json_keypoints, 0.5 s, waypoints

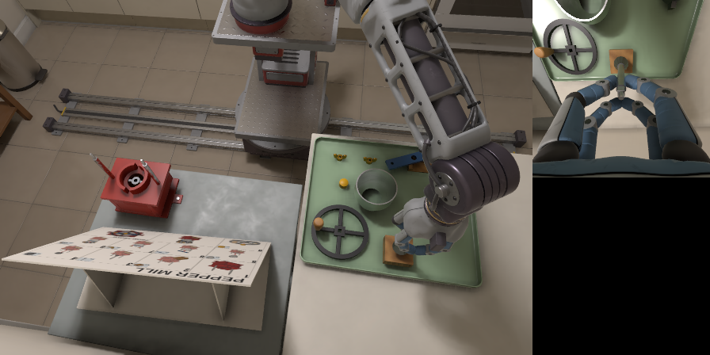R 868 409 155, 0 1 -100, 0 100 1, 6, tips 19 -11 146, 18 11 147, -18 6 145, -18 -5 145. Base. Camera 1119 217 832, -45 -14 -88, -17 98 -7
{"arm": {"points": [867.7, 408.5, 274.7, 868.0, 396.1, 154.6, 867.9, 422.3, 154.8], "thumb": [18.6, -10.7, 146.4], "index": [18.4, 11.4, 146.5], "middle": [-18.4, 5.6, 145.3], "ring": [-18.4, -4.8, 145.5]}, "base": [0.0, 0.0, 0.000]}

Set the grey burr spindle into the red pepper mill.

{"arm": {"points": [851.4, 220.9, 346.8, 850.7, 212.0, 226.7, 850.6, 232.0, 226.9], "thumb": [18.6, 4.4, 139.5], "index": [18.4, -10.9, 135.7], "middle": [-18.4, -12.4, 135.2], "ring": [-18.4, 13.3, 135.3]}, "base": [0.0, 0.2, 0.000]}
